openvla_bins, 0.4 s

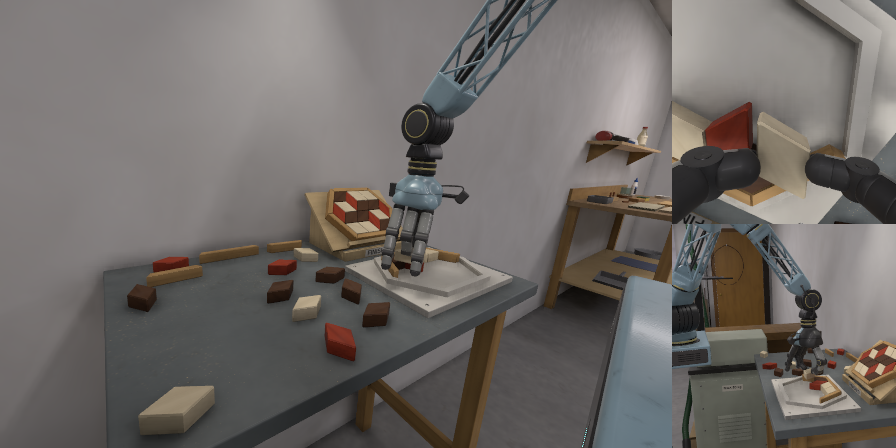R 173 63 711, -7 97 24, -43 19 -88, 30, tips 0 -29 158, 30 96 176, 0 25 160, -30 95 177. Base. Camera 295, 7 -97 -24

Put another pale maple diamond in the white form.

131 127 131 129 122 125 26 128 128 128 128 128 128 128 128 128 128 128 128 128 128 128
